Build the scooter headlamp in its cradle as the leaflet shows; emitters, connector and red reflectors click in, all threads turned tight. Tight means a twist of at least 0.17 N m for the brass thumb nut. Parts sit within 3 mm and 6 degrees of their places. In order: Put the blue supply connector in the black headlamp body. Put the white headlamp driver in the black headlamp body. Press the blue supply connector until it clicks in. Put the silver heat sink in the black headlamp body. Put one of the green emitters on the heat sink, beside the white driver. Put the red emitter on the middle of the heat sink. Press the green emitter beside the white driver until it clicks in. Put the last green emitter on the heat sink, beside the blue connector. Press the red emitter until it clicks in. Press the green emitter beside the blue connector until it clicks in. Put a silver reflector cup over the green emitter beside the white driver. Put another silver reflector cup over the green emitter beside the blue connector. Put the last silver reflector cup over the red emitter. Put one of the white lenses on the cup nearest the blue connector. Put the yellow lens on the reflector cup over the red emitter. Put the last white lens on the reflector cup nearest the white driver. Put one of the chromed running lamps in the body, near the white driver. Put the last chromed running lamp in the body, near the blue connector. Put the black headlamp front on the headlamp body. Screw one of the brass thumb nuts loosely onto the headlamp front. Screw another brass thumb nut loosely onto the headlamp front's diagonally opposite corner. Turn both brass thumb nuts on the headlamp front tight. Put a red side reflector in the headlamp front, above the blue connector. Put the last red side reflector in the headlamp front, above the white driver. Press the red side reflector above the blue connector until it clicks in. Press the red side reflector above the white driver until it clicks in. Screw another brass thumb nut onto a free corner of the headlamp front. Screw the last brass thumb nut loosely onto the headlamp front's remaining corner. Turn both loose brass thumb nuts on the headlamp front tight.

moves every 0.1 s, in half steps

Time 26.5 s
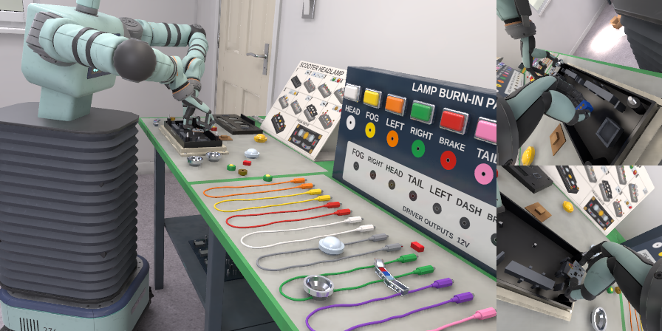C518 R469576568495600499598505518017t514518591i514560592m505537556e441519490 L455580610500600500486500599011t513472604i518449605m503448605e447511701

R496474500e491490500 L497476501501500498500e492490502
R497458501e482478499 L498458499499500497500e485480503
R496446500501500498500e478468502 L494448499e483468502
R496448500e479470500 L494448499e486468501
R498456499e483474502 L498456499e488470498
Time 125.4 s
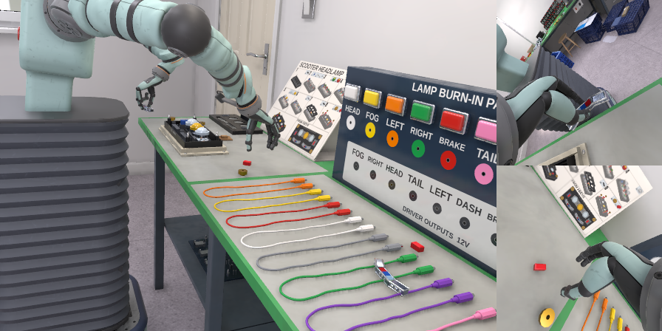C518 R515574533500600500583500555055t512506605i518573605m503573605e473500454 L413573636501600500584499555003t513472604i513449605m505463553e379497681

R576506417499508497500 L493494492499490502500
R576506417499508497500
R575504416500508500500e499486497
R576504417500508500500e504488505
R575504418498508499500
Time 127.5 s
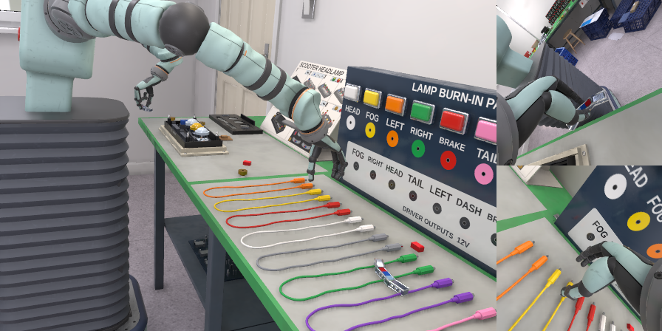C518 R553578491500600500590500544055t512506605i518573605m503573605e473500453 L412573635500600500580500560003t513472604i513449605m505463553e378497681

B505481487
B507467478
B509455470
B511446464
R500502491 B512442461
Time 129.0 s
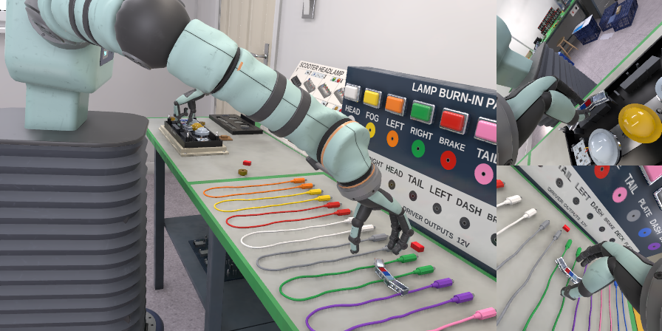C518 R560577407500600500598500522055t512506605i518573605m503573605e474500388 L456573579500600500592500540003t513472604i513449605m505463553e434497631

L501496494
hold
R497496501
hold
hold
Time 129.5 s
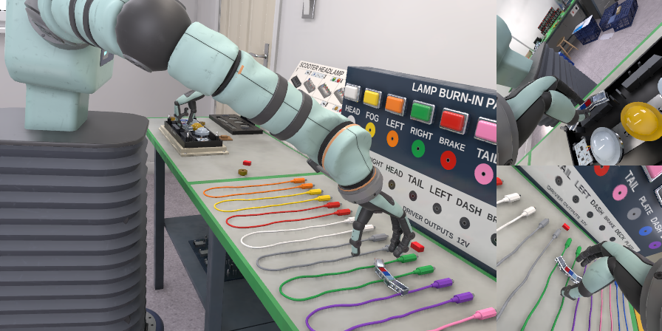C518 R560578406500600500598500522055t512506605i518573605m503573605e474500388 L457573578500600500592500540003t513472604i513449605m505463553e435497631

hold
Rt500499500i499502500m500498499
Rt500495500i498507500m500484493
Rt500489500i496512500m501469479
Rt500486499i496513499m502468466
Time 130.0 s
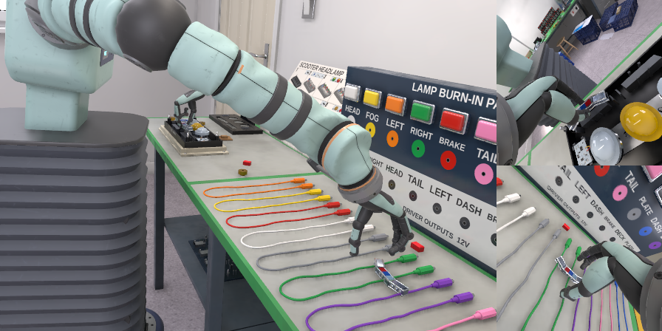C518 R560578406500600500598500522055t512501605i516580606m503557598e474500388 L457573579500600500592500540003t513472604i513449605m505463553e435497631

Rt501489498i497509498m502479465
hold
Rt500497499
Rm500500496
hold
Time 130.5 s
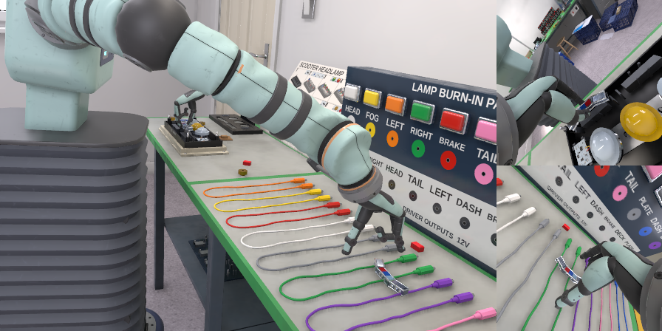C518 R560578406500600500598500522059t513490603i513587605m505536563e474500388 L457573579500600500592500540003t513472604i513449605m505463553e435497631

Rm500500499
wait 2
Rt500503501i499499500
R500498500t500511502i499494501 L498500499
R503500499t500516501i499489500 L499502497
R504500500i500490500 L499504497
R504500500500502500500t500510500 L499504497502502501500
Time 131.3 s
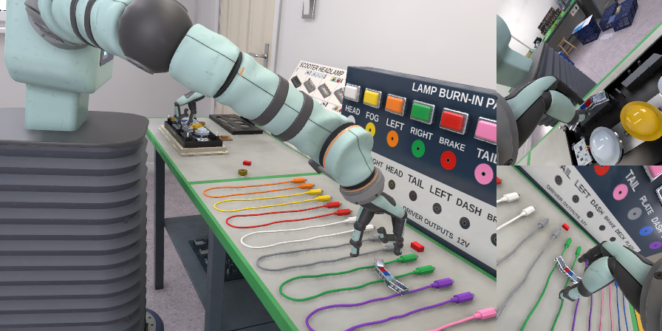C518 R561578406500600500598500522043t513501605i512577607m505536562e475501388 L457574578500600500592500540003t513472604i513449605m505463553e435498631

R505502498t500510500i500493499 L499504497
R507502499t500513500i500491500
R508504498i500490500 L498502499499500502500
R510506499t500501500i500498500 L498504499
R510508499t501507499i501492499m500500499 L500504500
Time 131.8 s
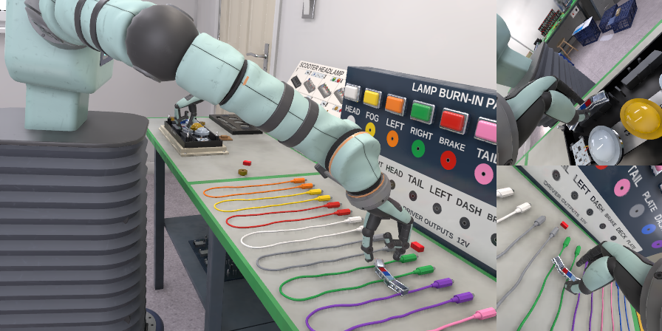C518 R564581405500600500598500521021t512516605i513565606m505536562e476504390 L457576578498600500592501539003t513472604i513449605m505463553e436499631

R509508500t500502500i500496500m500500501 L500504500t501486495i503517493
R507512499t501504499i501493499m501500500 L498504499
R504516497t500499500i500499500m500500501 L498504499
R501518498 L498508499
R499518502 L497510501
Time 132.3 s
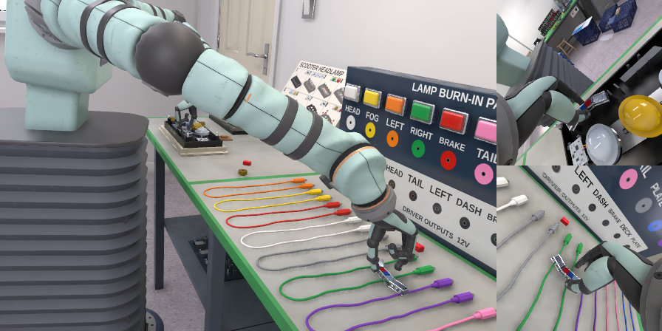C518 R566585405500600500598500521017t513519604i513560605m505536562e478509393 L457578577498600500592501539004t512472604i513450605m505463553e437501630

R497514501 L497508501
R497510501 L497504501
L497502501
hold
hold
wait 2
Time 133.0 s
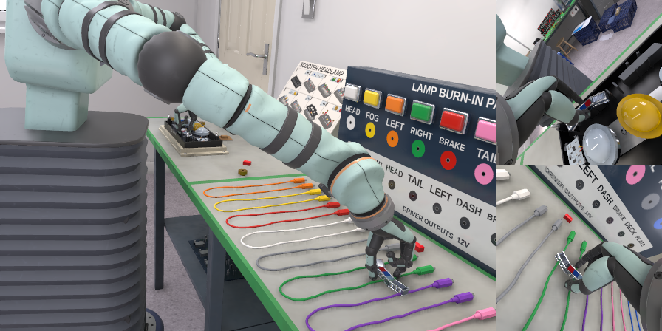C518 R566588405500600500598500521017t513518604i513560605m505536563e479511394 L457579577498600500592501539004t512472604i513450605m505463553e437502630

R498494499
hold
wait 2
Rt500505500i500495500 Lt501492498i501508498
Rt500511500i500490500 Lt500501500i500501500
Rt500511500i500489500 Li500499500
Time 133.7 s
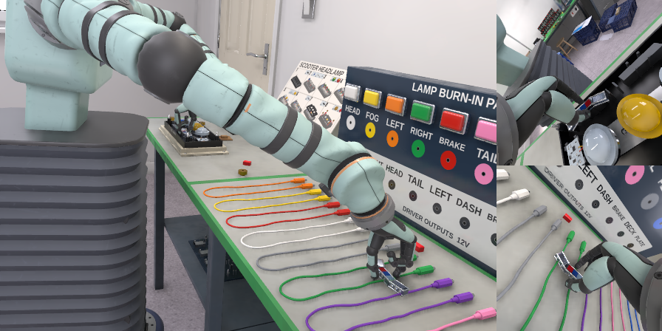C518 R566588405500600500598500521012t513522604i513556605m505536563e479511394 L457579577498600500592501539005t512473604i513449605m505463553e437502630

Rt500504499i500496499m500500499 Lt500502500i500499500
Rt500499500i500499500m500501500 Lt500502500i500498500
Rt500505498i501493498m500500499 Lt500502500i500497500
Rt501513496i502487496m500500497 Lt500503500i500497500
Rt502518494i503483493 Li500497500m500500502
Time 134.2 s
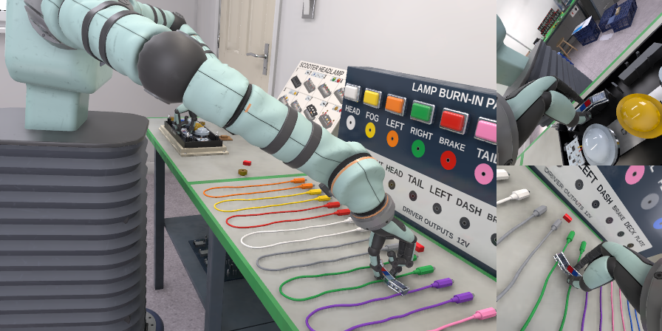C518 R566588405500600500598500521004t513526604i513550605m505537561e479511394 L457579577498600500592501539009t512476604i513446605m505463553e437502630

Lm500502503
Rm500500497 Li500498500m500501506
R497486501i502485494 L500488500
R497464501m500500497 L497466501m500499503
R492454507m500500497 L502454501502496501500m500500502
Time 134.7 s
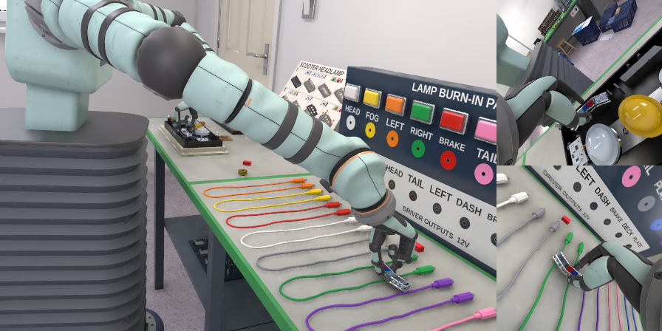C518 R566585405500600500598500521003t513527604i514549605m505537557e478508393 L457576577498600500592501539012t512478604i513443605m505464559e437500630

R483458518500502500500 L508456502502488501500t501501500m500500502
R466468541 L523464504502470501500m500500502
R444474567m500500498 L543476508502450501500m500500502
R428480584 L558488512502436501500m500500502
R421484591500502500500 L562498512502428501500
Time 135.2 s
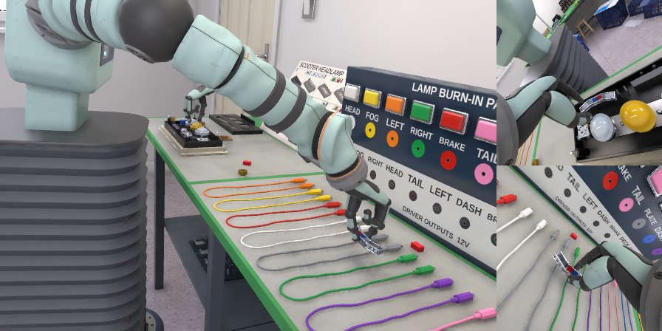C518 R556577418500600500598500520003t513527604i514550605m505537554e474497387 L467568579497600502573501568012t513479604i513443605m505464561e435495632

R421488593m500501499 L565504511503424502500
R423490592 L568506510503422502500
R424490591 L568506510502422501500e500500500
R425490589501502503500e509506508 L568506510502424501500
R424488591e520510518 L567506512502424501500
